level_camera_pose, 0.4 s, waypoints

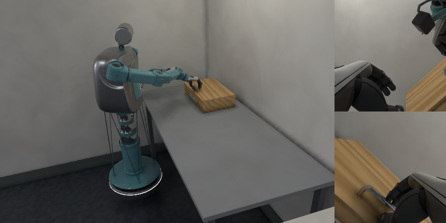R 169 837 2071, 25 97 7, 93 -26 25, 18, tips 15 31 124, 21 65 125, 4 63 125. L 42 777 2229, 70 69 18, -67 72 -17, 32, tips 15 -23 124, 21 -71 125, 4 -71 125. Base. Camera 963, -4 44 90, 100 8 0
R542709768525597507593474525018t500500500i500500500m500500500 L511694807570569518433572483032t500500500i500500500m500500500 B500500500

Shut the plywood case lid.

R542709768526596507593473525031t500492500i500504500m501507501 L511694807570569518433572482032
